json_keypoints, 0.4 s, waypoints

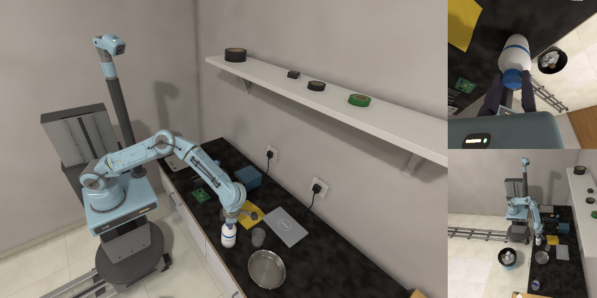R 558 399 148, 0 0 -100, 87 -49 0, 31. Camera 966 73 919, -67 46 -59, 55 83 2
{"arm": {"points": [557.8, 398.5, 268.4, 535.3, 411.5, 148.5, 579.9, 386.4, 148.4]}}

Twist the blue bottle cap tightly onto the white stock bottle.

{"arm": {"points": [552.6, 394.1, 251.3, 546.6, 403.0, 131.3, 557.1, 386.0, 131.2]}}
